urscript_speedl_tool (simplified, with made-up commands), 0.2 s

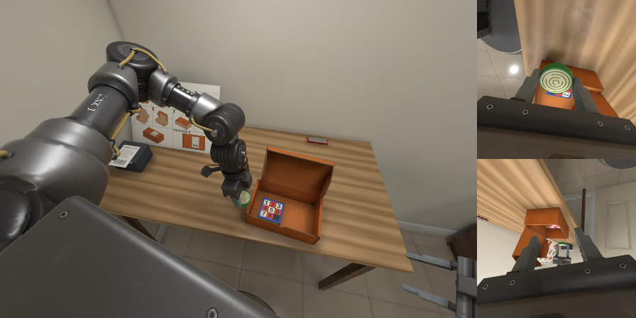R 395 511 97, -55 68 48, -43 27 -86, 60. L 9 576 332, 16 98 -6, 33 0 95, 54. Base. Head 27 49. Camera 687, 0 76 65, 100 0 0

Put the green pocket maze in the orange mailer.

right: speedl(in_tool([0.000, 0.000, 0.000, 0.00, 0.00, 0.00]), a=5)
right: rq_move(117)
left: speedl(in_tool([-0.181, -0.006, 0.038, 0.00, 0.00, 0.00]), a=5)
left: rq_move(154)
set_base([0.000, 0.000, 0.00])
set_head([0.00, 0.00])
